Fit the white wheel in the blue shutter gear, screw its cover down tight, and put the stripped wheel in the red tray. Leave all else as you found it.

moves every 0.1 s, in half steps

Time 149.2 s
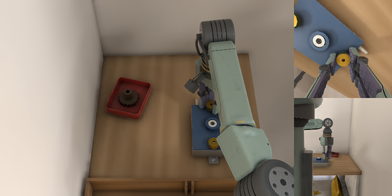C551 R527734428501600500439501579025e543686340

R498500502500596500500
R498500502500618500500e479548508
R500500502502626500500e490524503
R500500502500628500500
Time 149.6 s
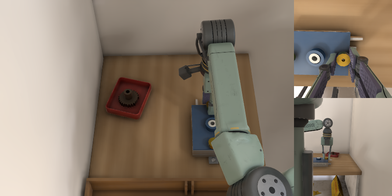C551 R527734428500600500512500599025e540693341

R500500502500628500500e500498500
R500500502500624498500
R500500502500624498500e502494500
R500500502500624498500e502496500
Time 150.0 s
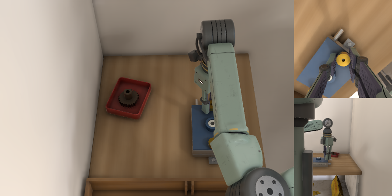C551 R527734428500600499586500551025e539694341

R500500502500626500500e504492498
R502500502500624498500e498504500
R502500500500624498500e500498500
R502500500500624498500e498506500
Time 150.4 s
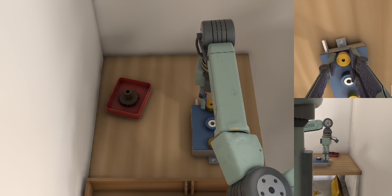C551 R527734428500600500597500476025e540693341

R502500500500624498500e502496500
R502500500500624498500e498504502
R502500500500622500500e500500500
R500500500500626500500e496506504
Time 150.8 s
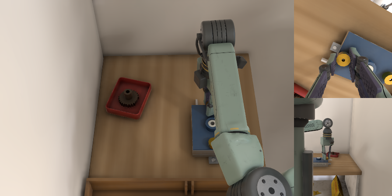C551 R527734428500600500530500405025e540693341

R500500500500624500500e500498502
R500500500500624500500e498504502
R500500500498624500500e502494500
R500500498500622500500
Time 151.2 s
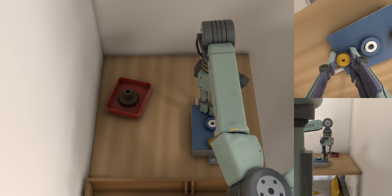C551 R527734428500600500443500418025e540694341

R500500498500614500500
R500500500498574500500
R498500500500530500500
hold
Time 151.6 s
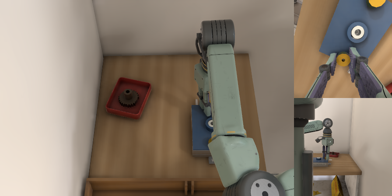C551 R527734428500600500409500459025e538698342

hold
R498500500500500500510
hold
hold
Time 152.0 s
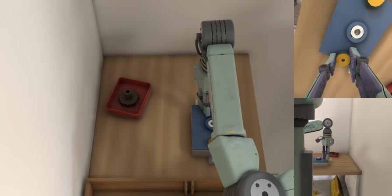C551 R527734428500600500409500459029e538698342

hold
R502500500500490500500
R502500500500450500500
R500500500500404500500e515460493
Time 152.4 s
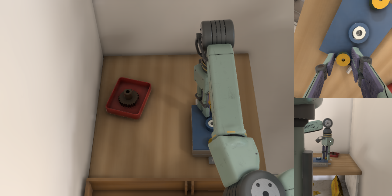C551 R527734428500600500415500447035e538697342

R500500500500380500500
R500498498500376500500
R500500500500376500500
R500500500500378500500e514470499
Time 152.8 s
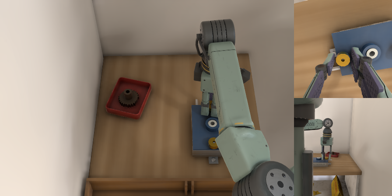C551 R527734428500600500488500401035e543687340

R500500500500378500500e508482499
R500498500500376500500e500500500
R500498500500376500500e502498500
R500500500500378500500e498504502
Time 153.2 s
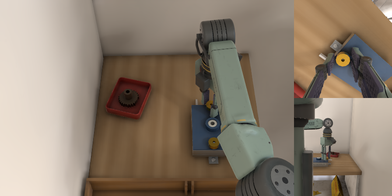C551 R527734428500600500570500429035e544685340

R500500500500378500500e498504500
R500500500500376500500e500500500
R500500500500376500500e498504500
R500500500500378500500e502496500
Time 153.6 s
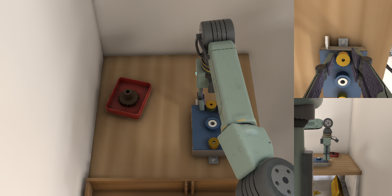C551 R527734428500600500599500511035e543685340

R500500500500378500500e498502500
R500500500500376500500e500500500
R500500500500378500500e500502500
R500500500498378500500e498504500
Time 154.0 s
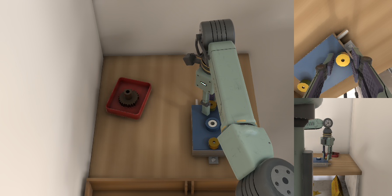C551 R527734428500600500563500577035e543685340

R500498500500376500500e500498500
R500500500500378500500e498504500
R500500500500378500500e504492500
R500500500500386500465e500500502
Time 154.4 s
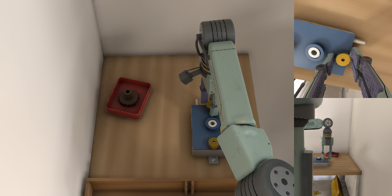C551 R527734428500600500469500595035e543685340

R500500500498424500500e496506502
hold
R500500500500496500500
hold
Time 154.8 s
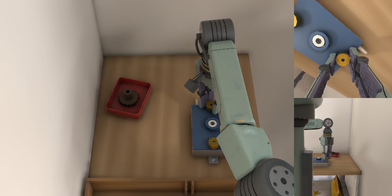C551 R527734428500600500439501579026e543686341

hold
hold
hold
R500500500500508500500
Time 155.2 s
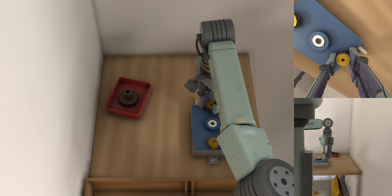C551 R527734428500600500439500579025e543686340

R500500500500550500500
R500500500500596500500
R500500500500618500500e478548506
R500500500500622500500e490524503
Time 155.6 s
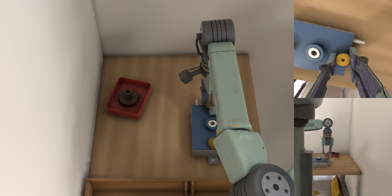C551 R527734428500600500492500600025e540692341

R500500500500622500500
R500500500500624500500e500500500
R500500500500624500500e498504500
R500500500500624500500e504492498
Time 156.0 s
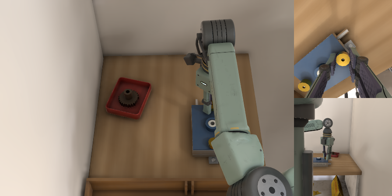C551 R527734428500600500572500569025e540694341

R500500500500626500500e498504502
R500500500500624500500e502496500
R500500500500624500500e498504502
R500500500500622500500e502496500
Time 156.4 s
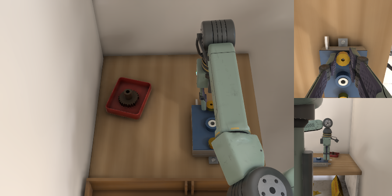C551 R527734428500600500599500486025e540694341

R500500500500624500500e500500500
R500500500500626500500e502492500
R500500500500626500500e498502502
R500500500500622500500e500498502
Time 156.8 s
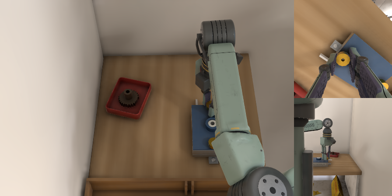C551 R527734428500600500560500420025e540693341

R500500500500622500500e498504502
R500500500500624500500e500498502
R500500500500626500500e498504502
R500500500500622500500e500498502
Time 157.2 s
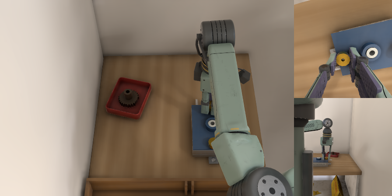C551 R527734428500600500464500407025e540694341

R500500500500624500500e496508504
R500500500500616500500
R500500500500576500500
R500500500500528500500
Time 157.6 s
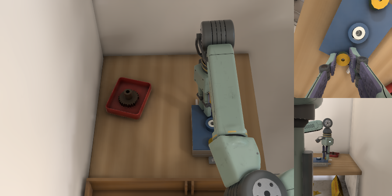C551 R527734428500600500410500457025e538697342

hold
hold
R500500500500500500510
R500500500500500500509
